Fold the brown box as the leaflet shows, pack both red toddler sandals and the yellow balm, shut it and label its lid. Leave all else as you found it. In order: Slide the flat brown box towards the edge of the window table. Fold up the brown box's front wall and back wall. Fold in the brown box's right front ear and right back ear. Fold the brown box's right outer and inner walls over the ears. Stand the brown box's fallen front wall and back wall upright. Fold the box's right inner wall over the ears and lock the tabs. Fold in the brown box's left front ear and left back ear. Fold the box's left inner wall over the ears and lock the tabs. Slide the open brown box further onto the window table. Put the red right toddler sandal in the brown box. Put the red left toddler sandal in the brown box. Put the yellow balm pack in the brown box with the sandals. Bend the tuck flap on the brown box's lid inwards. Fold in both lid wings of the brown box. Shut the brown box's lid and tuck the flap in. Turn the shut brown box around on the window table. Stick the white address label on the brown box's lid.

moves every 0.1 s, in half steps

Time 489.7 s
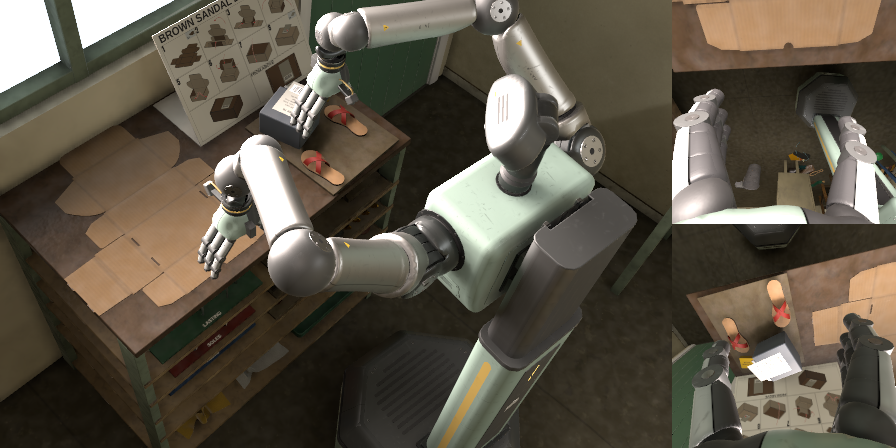C554 R517816559501600500422500437126t500425645i523574647m500574647r477574647e594736559 L473830475500600500578500562126t500576645i523426647m500426647r477426647e504737408

R504498499 L504498499
R504494499 L504494499
R504486499e496490499 L502486500e498488502
R504476499e496478501 L502474500e496474503
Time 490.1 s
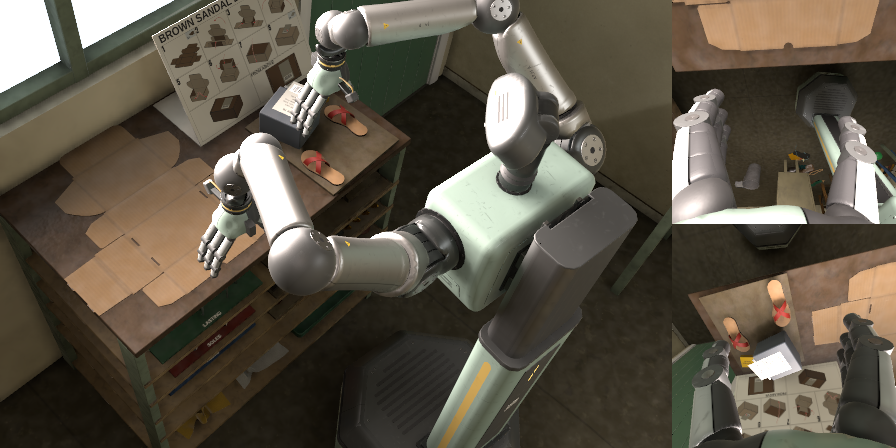C554 R517814559501600500422500437126t500425645i523574647m500574647r477574647e594735559 L473828475500600500578500562126t500576645i523426647m500426647r477426647e504736408

R504464499e496466499 L504462499e496464503
R504454499e495460495 L504454499e498458502
R502444500e497456490 L504444499e503454504
R504450499e497458494 L504450499e501456504
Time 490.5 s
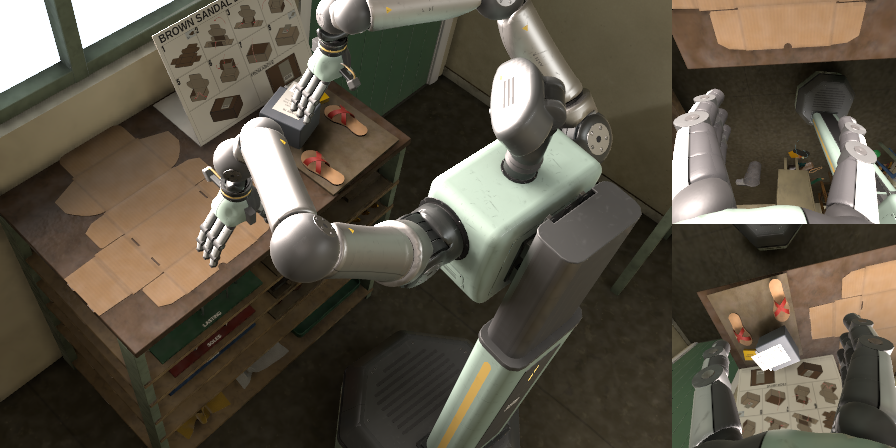C554 R517804559501600500422500437126t500425645i523574647m500574647r477574647e594726558 L473817475500600500578500562126t500576645i523426647m500426647r477426647e504726408

R504458499e496462499 L502458500e497460505
R502460500e496462499 L502458500e497458505
R502458500e496462499 L502458500e498458502
R504458499e496462499 L504458499e498460502
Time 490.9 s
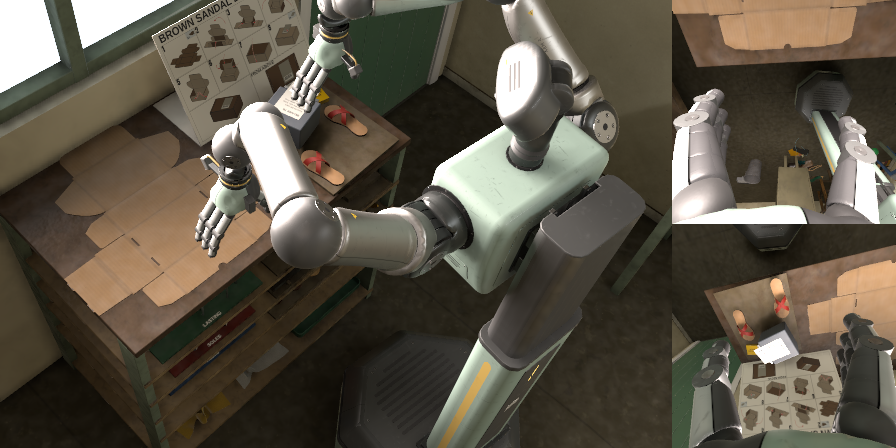C554 R517795559501600500422500437126t500425645i523574647m500574647r477574647e594717558 L473809474500600500578500562126t500576645i523426647m500426647r477426647e504717408

R504456499e498460498 L504456499e498460502
R504456499e497460496 L504456499e497458505
R504458499e496462499 L504458499e497460505
R504462499e496464499 L502460500e496460503
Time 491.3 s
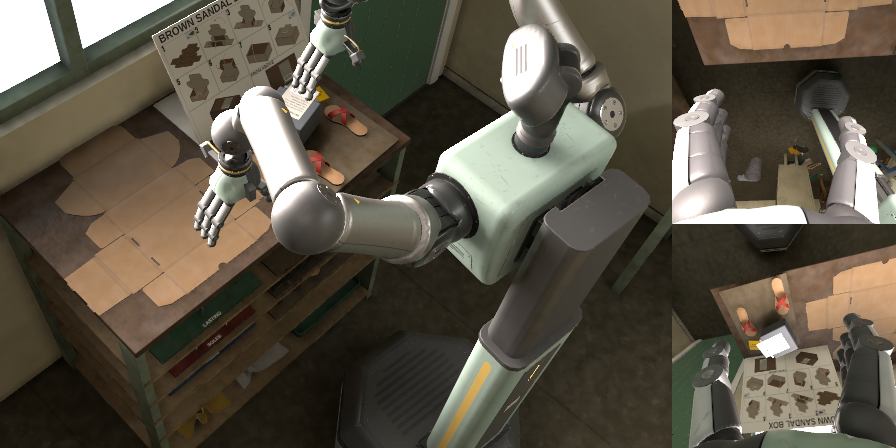C554 R517786559501600500422500437126t500425645i523574647m500574647r477574647e594708558 L473799474500600500578500562126t500576645i523426647m500426647r477426647e504708408

R504460499e496462499 L502458500e496460503
R504456499e495460497 L504456499e498458502
R504458499e496462499 L504458499e496458503
R504460499e496462501 L504460499e495460505
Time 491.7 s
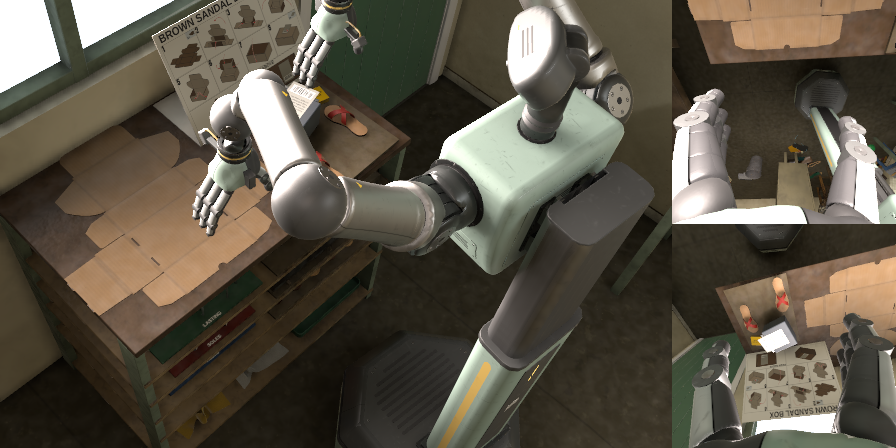C554 R517777559501600500422500437126t500425645i523574647m500574647r477574647e594699558 L473790474500600500578500562126t500576645i523426647m500426647r477426647e504699408

R504466499e496464503 L504466499e492462503
R504476499e496474503 L504476499e492472503
Re496488501 L504488499e494486503
hold
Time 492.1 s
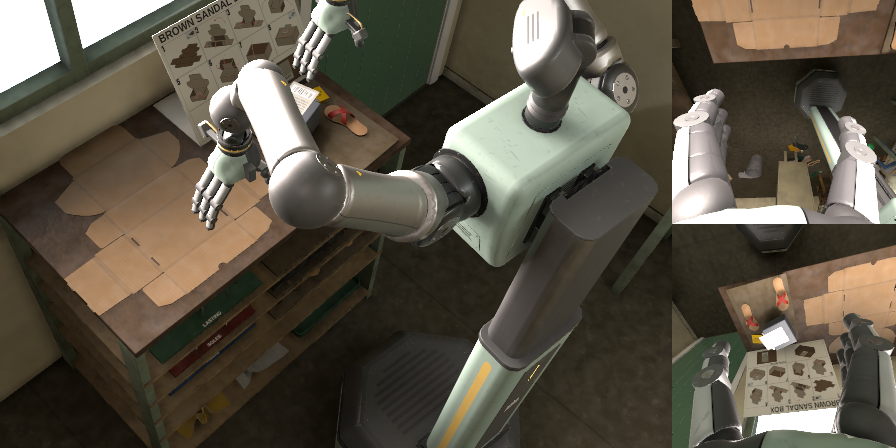C554 R517773559501600500422500437126t500425645i523574647m500574647r477574647e594693559 L473787474500600500578500562126t500576645i523426647m500426647r477426647e503693408

hold
hold
hold
B500501500
B499506502
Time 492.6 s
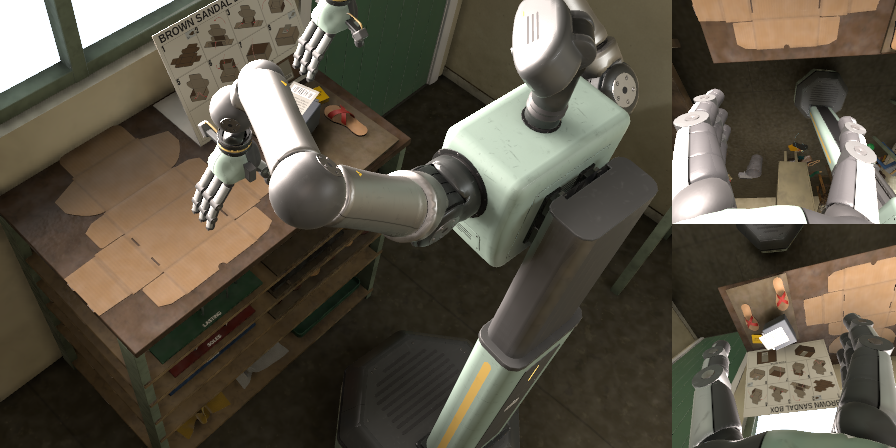C554 R517773559501600500422500437126t500425645i523574647m500574647r477574647e594693559 L473786474500600499578500562126t500576645i523426647m500426647r477426647e503693408

B498515504
L499498496 B497524506
B497531508
B496539510
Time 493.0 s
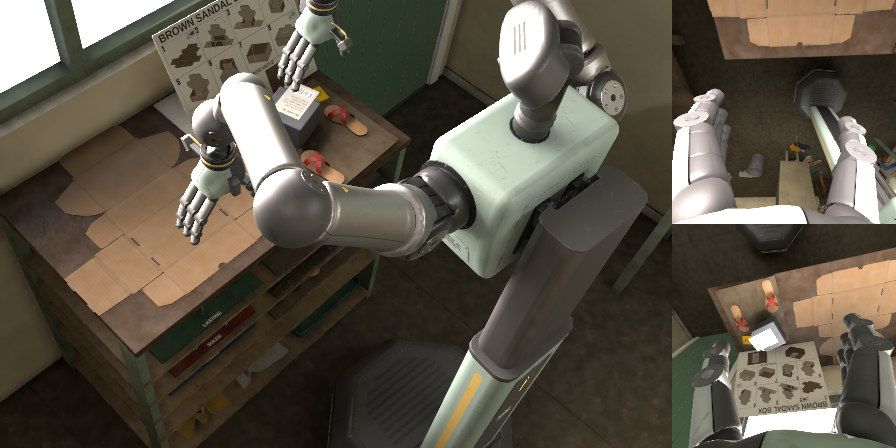C554 R507773549501600499424500435126t500425645i523574647m500574647r477574647e586693552 L465786463500600499577500564126t500576645i523426647m500426647r477426647e498693399

B495545512
B493550513
B493553514
B493557515
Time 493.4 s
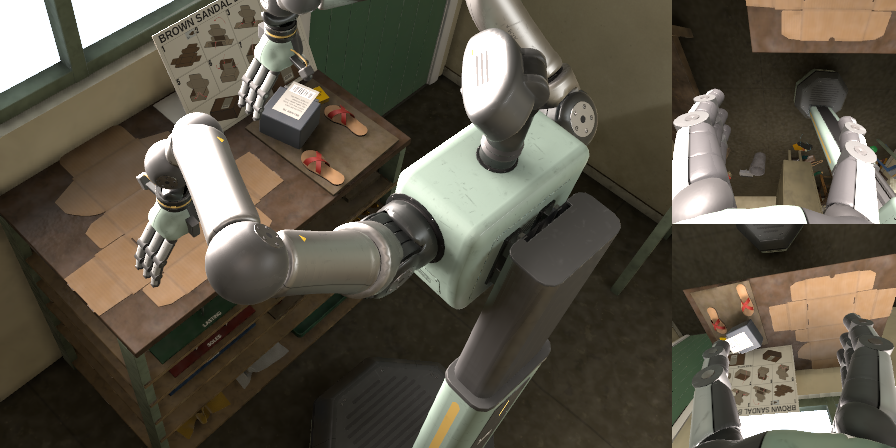C554 R488773528501600500426500432126t500425645i523574647m500574647r477574647e567693535 L449786441500600500574500567126t500576645i523426647m500426647r477426647e486693379

B493558515
B493558515
B493558515
B493555515
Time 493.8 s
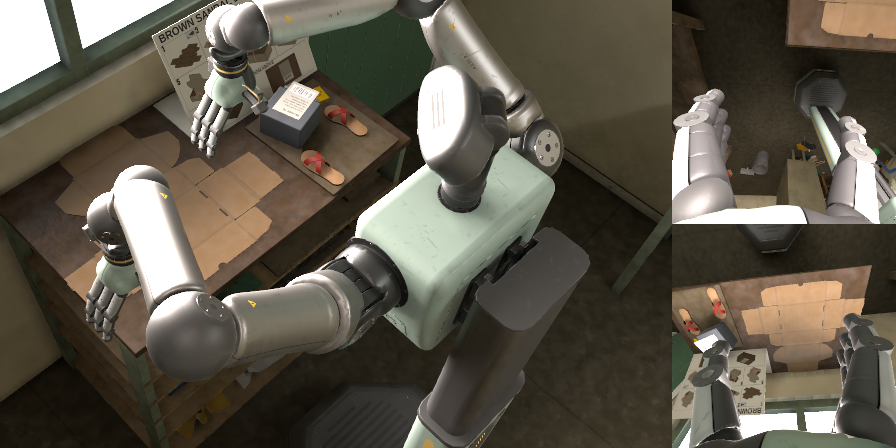C554 R467773503501600500430501429126t500425645i523574647m500574647r477574647e547693514 L433787415500600500571500570126t500576645i523426647m500426647r477426647e472693355

B494551514
B495546513
B495540511
B496533508
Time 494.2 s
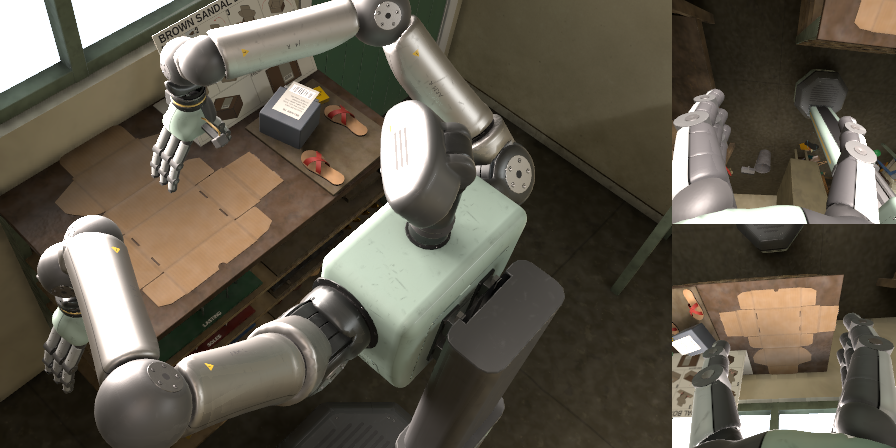C554 R453773484501600500432501426126t500425645i523574647m500574647r477574647e531693497 L421787394500600500568500573126t500576645i523426647m500426647r477426647e463693335

B497526506
B498517505
B499508503
hold
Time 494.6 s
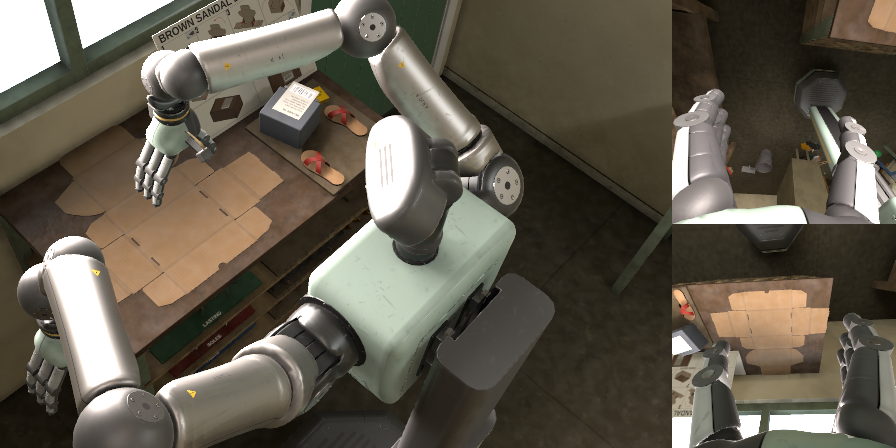C554 R448773477501600500433501426126t500425645i523574647m500574647r477574647e525693490 L417787387500600500567500574126t500576645i523426647m500426647r477426647e459693327

hold
hold
hold
hold
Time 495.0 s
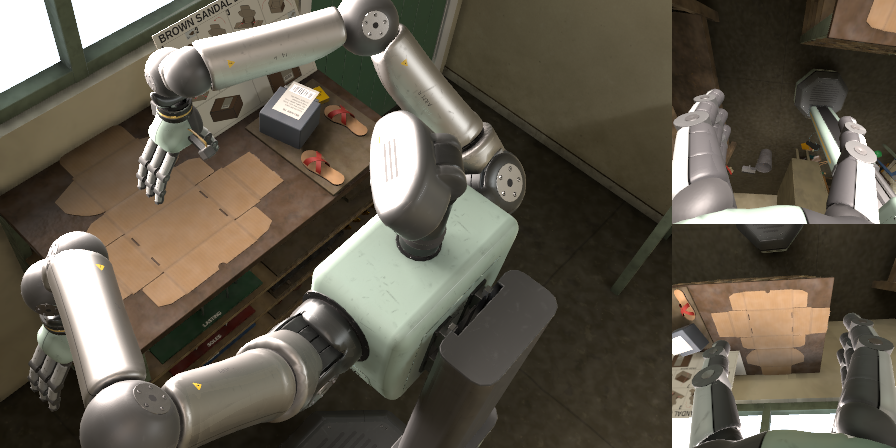C554 R449773478501600500433500426126t500425645i523574647m500574647r477574647e525693490 L418786388500600499568500574126t500576645i523426647m500426647r477426647e459693327

hold
hold
hold
hold
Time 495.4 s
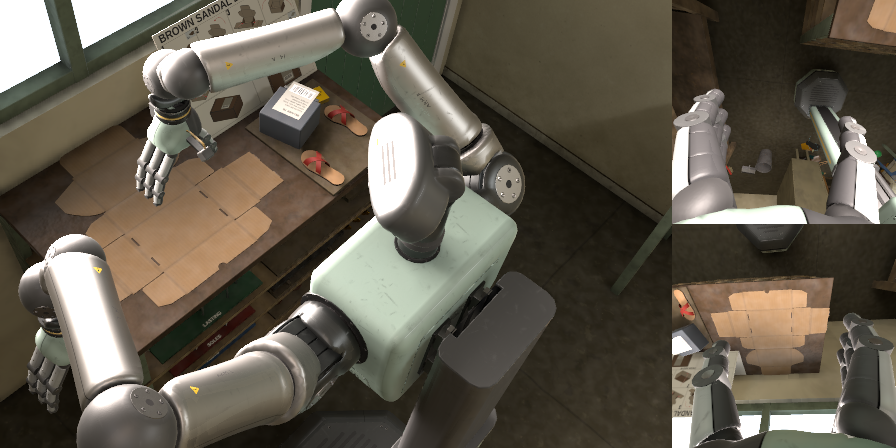C554 R448773478501600500433500426126t500425645i523574647m500574647r477574647e525693490 L418786387500600500567500574126t500576645i523426647m500426647r477426647e459693326

hold
E490503
E466509
E432518
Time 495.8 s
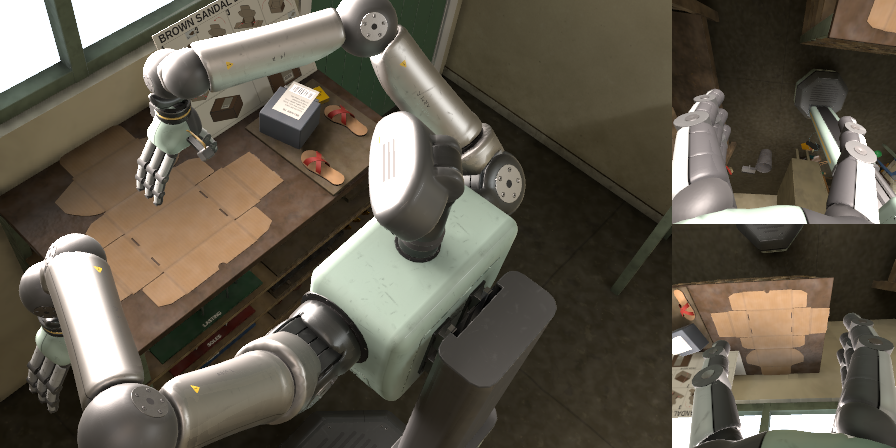C554 R448773478501600500433500426126t500425645i523574647m500574647r477574647e525693490 L418786387500600500568500574126t500576645i523426647m500426647r477426647e459693327

E402526
E383531
E382532
E399527
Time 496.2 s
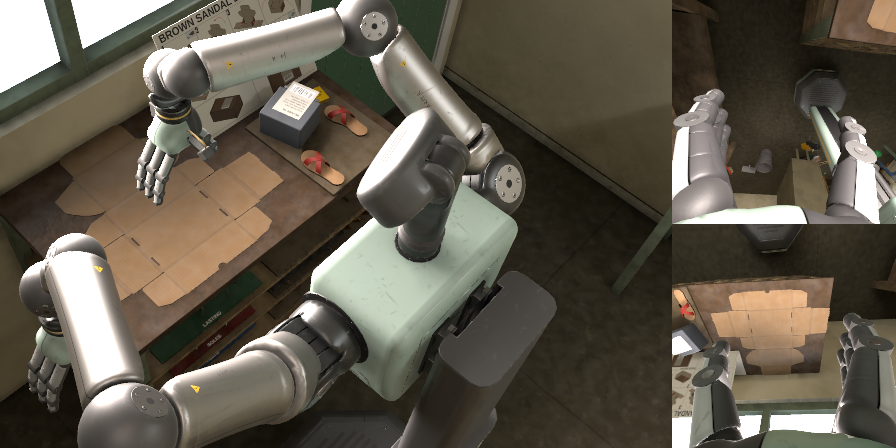C554 R448773478501600500433500426126t500425645i523574647m500574647r477574647e525693490 L418786388500600500567500574126t500576645i523426647m500426647r477426647e459693327

E430519
hold
hold
hold
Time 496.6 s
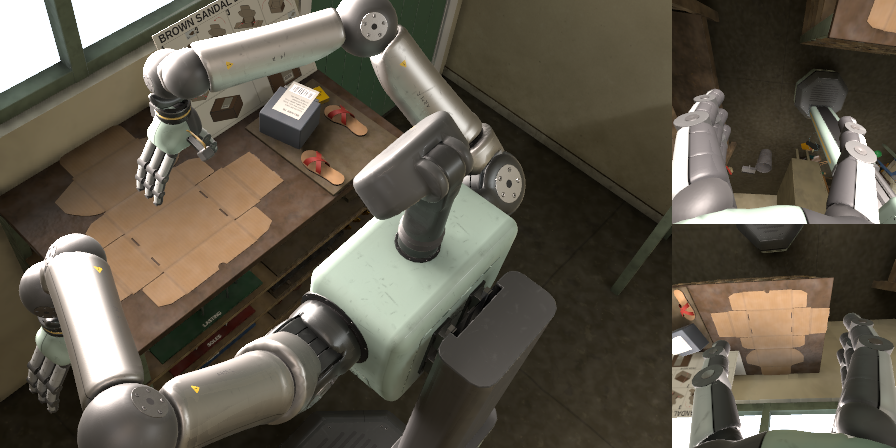C554 R448773478501600500433500426126t500425645i523574647m500574647r477574647e525693490 L418786387500600500567500574126t500576645i523426647m500426647r477426647e459693327

hold
hold
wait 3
L501500499503496500500
L497500497504488499500
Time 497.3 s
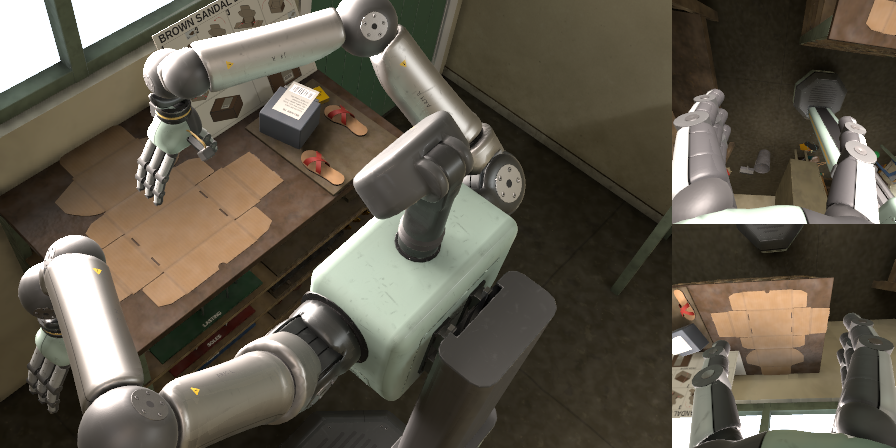C554 R448773478501600500433500426126t500425645i523574647m500574647r477574647e525693490 L418786387500600500567500575126t500576645i523426647m500426647r477426647e459693326

L496502496506480497500
L493506493509472498500
L490508492513466496500
L489510494516460494500
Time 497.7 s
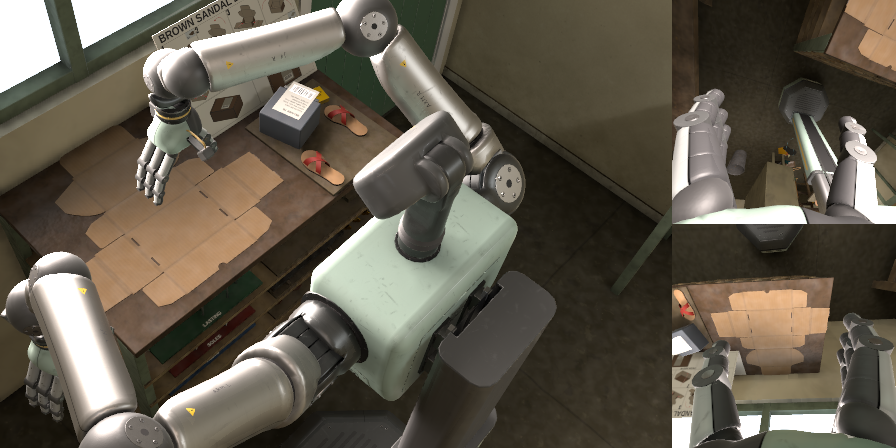C554 R448773478501600500433500426126t500425645i523574647m500574647r477574647e525693490 L415788386502600509547491588126t500576645i523426647m500426647r477426647e458699321

L487516495516454491500
L486522497516448488500
L484526501518444484500
L486530505518440478500
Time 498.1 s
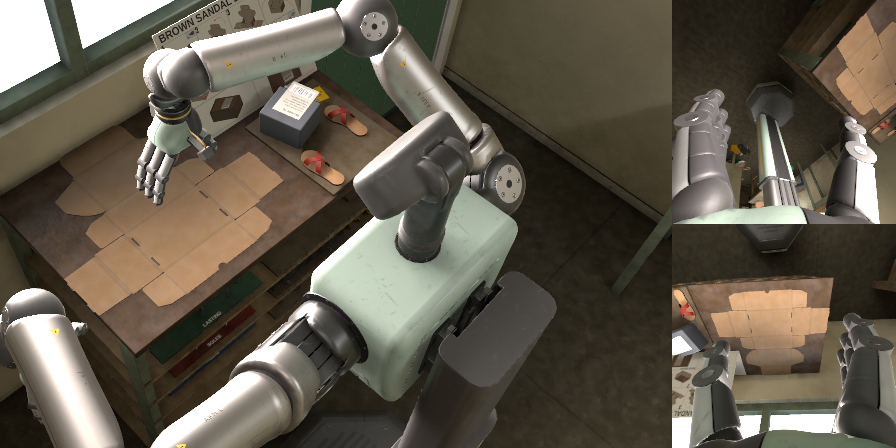C554 R448773478501600500433500426126t500425645i523574647m500574647r477574647e525693490 L411794386507597524506475597126t500576645i523426647m500426647r477426647e457710313

L488536511518438475500e482574471
L489542521517436471500e474582478
L493546531514436465500e468588486
L494550541513438461500e463588498
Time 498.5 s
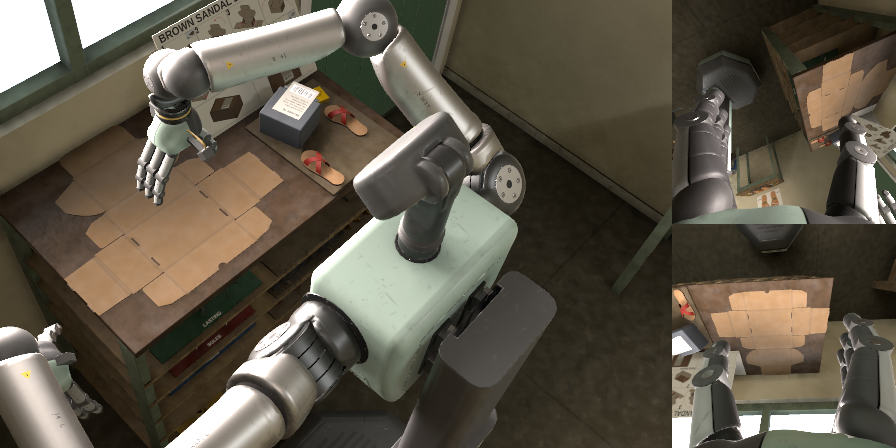C554 R448773478501600500433500426126t500425645i523574647m500574647r477574647e525693490 L409804392514590541453469583126t500576645i523426647m500426647r477426647e452727307

L498552551510440458500e463586504
L503552562508442455500e458588519
L506550575504446453500e452584530
L512548584498450450500e447576546
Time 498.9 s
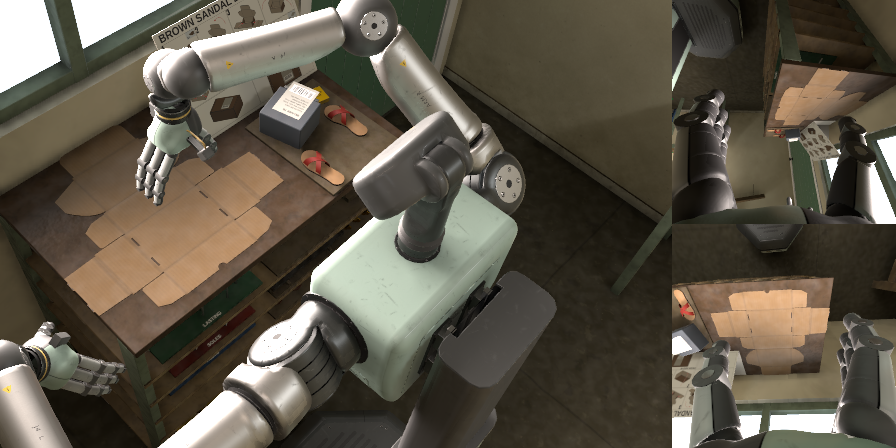C554 R448773478501600500433500426126t500425645i523574647m500574647r477574647e525693490 L409816407524581553415491553126t500576645i523426647m500426647r477426647e443746311

L517544590492454450500e447568554
L520540593488456454500e448558561
L521532597485460457500e450542570
L525528596479464459500e450534581
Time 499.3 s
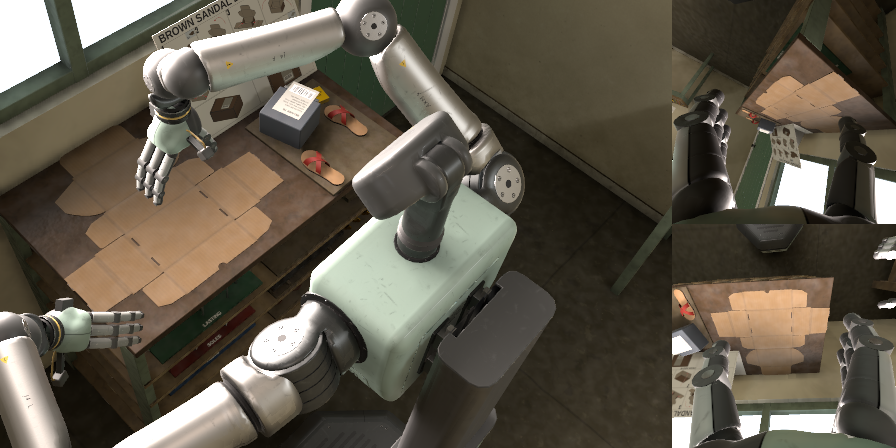C554 R448773478501600500433500426126t500425645i523574647m500574647r477574647e525693490 L413825428535576554406527522126t500576645i523426647m500426647r477426647e431758324

L527522592475466463500e449518587
L526518585472468469500e458508587
L522514580471468475500e461498587
L521512573470468479500e465484586
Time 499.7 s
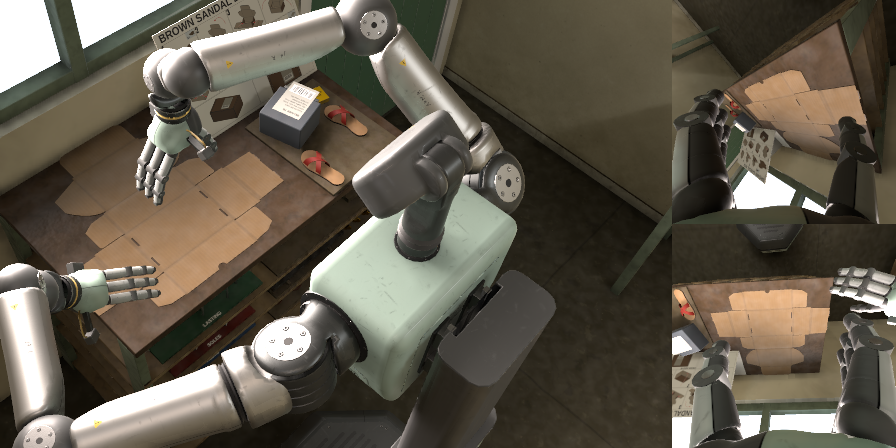C554 R448773478501600500433500426126t500425645i523574647m500574647r477574647e525692490 L418829447540579547414550491126t500576645i523426647m500426647r477426647e422761343

L515506564468470486500e471478586
L510502556469470490500e476474581
L505502550471470494500e484470577
L501498543473472497500e487466572
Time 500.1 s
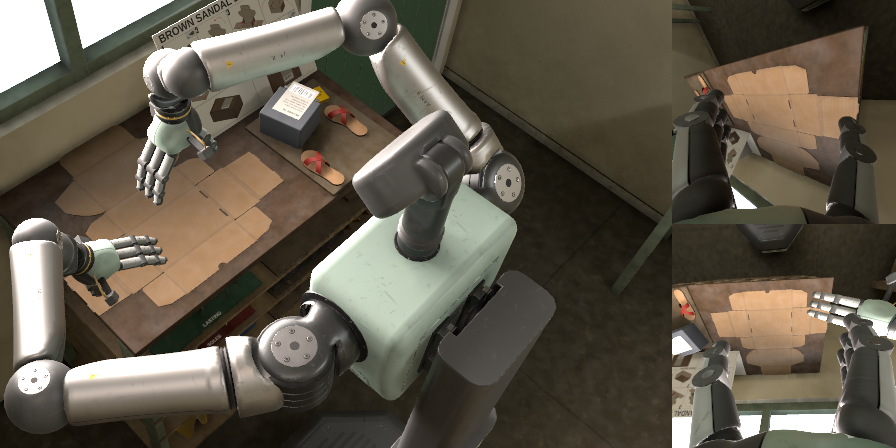C554 R448773478501600500433500426126t500425645i523574647m500574647r477574647e525692490 L419830459536586536423550460126t500576645i523426647m500426647r477426647e417755361

L498496534476474500500e491464562
L494494529479476503500e495464556
L492492524481478506500e499468550
L491490519484480506500e500468541
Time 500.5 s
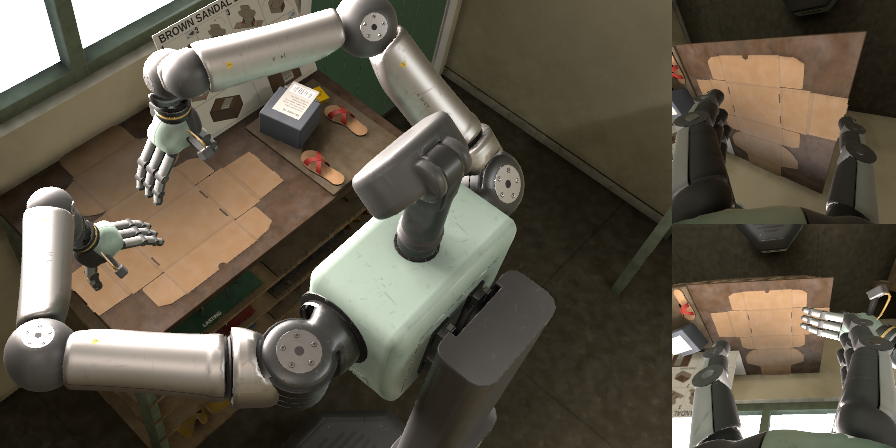C554 R448773478501600500433500426126t500425645i523574647m500574647r477574647e525693490 L416830464528592528431540440126t500576645i523426647m500426647r477426647e416747372

L492492512488484505500e503474536
L494492511491488505500e502480528
L495496507494492503500e502492523
L500496503496496501500e502492517
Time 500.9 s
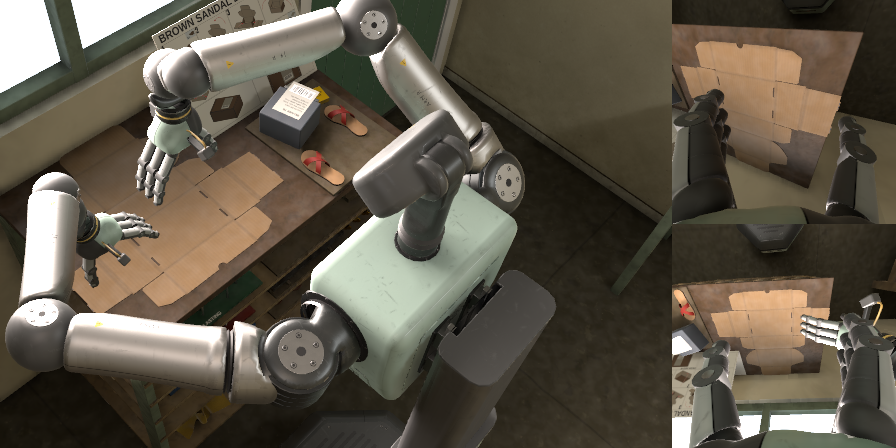C554 R448773478501600500433500426126t500425645i523574647m500574647r477574647e525692490 L414829466524594525435535433126t500576645i523426647m500426647r477426647e416742378

L503498500499498501500e500498506
hold
hold
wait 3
L504496502
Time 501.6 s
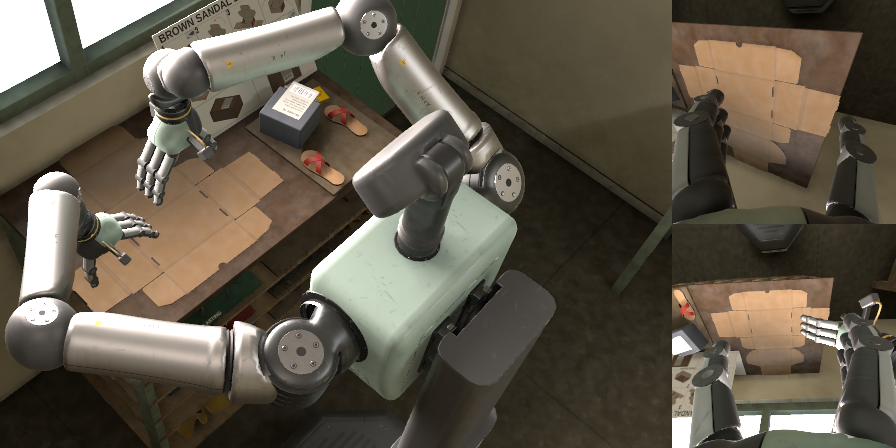C554 R448773478501600500433500426126t500425645i523574647m500574647r477574647e525692490 L414829466524594525435534432126t500576645i523426647m500426647r477426647e416742378

L506496500
hold
hold
hold
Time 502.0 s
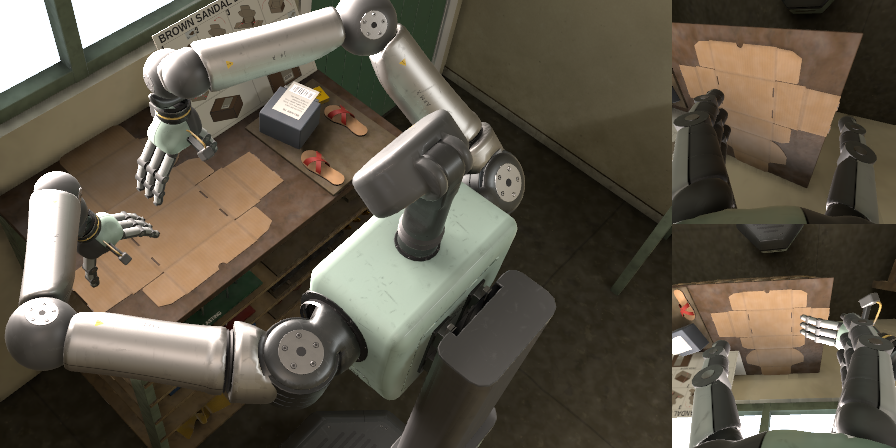C554 R448773478501600500433500426126t500425645i523574647m500574647r477574647e525692490 L415829466524594525435534432126t500576645i523426647m500426647r477426647e416742378

R508536541494500505500t500503500i500497500m500497500r500497500 Lt500496500i500504500m500504500r500504500
R512574581490502509500t500507500i500493500m500493500r500493500 Lt500493500i500507500m500507500r500507500
R515590600487502512500t500510500i500490500m500490500r500490500 L504498504t500490500i500510500m500510500r500510500
R515590600488502514500t500511500i500490500m500490500r500490500 Lt500489500i500510500m500510500r500510500
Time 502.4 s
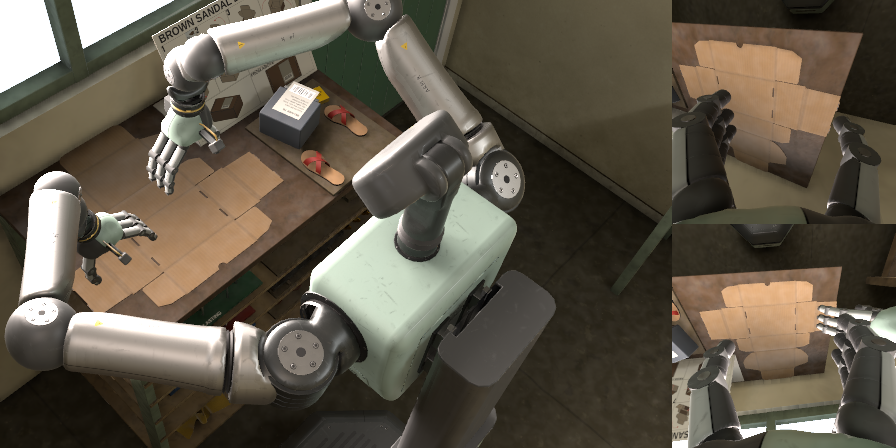C554 R450788495494599492433490427115t500432646i523565647m500565647r477565647e529700508 L415829467524594525435534432115t500568645i523435647m500435647r477435647e416742378

R515586594488502514500t500509499i500490499m500490499r500490499e533558584 Lt500490500i500511500m500511500r500511500
R514586590488502514500t500507500i500489500m500489500r500489500e532560574 Lt500492500i500511500m500511500r500511500
R513586588488502514500t500506500i500489500m500489500r500489500e531564567 Lt500494500i500511500m500511500r500511500
R511586593488502514500t500506500i500489500m500489500r500489500 L498500504503500500500t500495500i500511500m500511500r500511500
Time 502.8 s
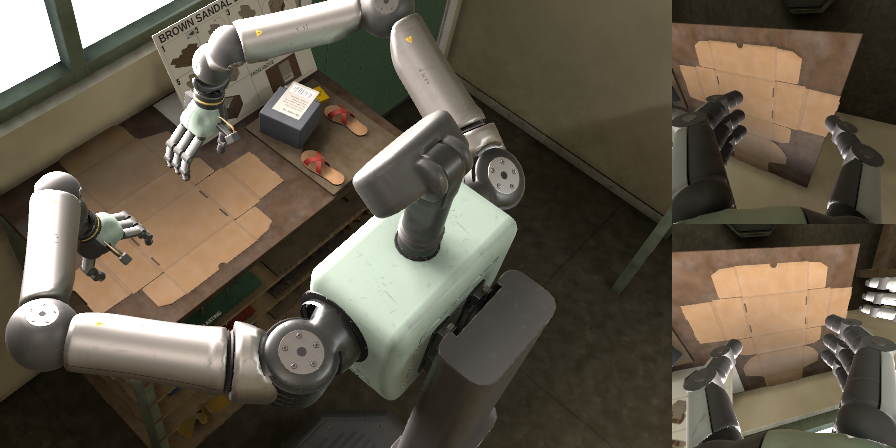C554 R452808515484597483433477429094t500441646i523552647m500552647r477552647e537713525 L415828466523594525435534432093t500559646i523448647m500448647r477448647e416742378

R514586595490498522500t500507500i500489500m500489500r500489500 L480520526513502499500t500494500i500511500m500511500r500511500
R515588597493496531500t500508499i500496500m500496500r500496500 L462540548523502498500t500493499i500504500m500504500r500504500
R517590596493496534500t500508499i500495500m500495500r500495500 L455550557527502500500t500491499i500504500m500504500r500504500
R514586593494496532500t500509500 L453550559530504500500t500490500i500503500m500503500r500503500
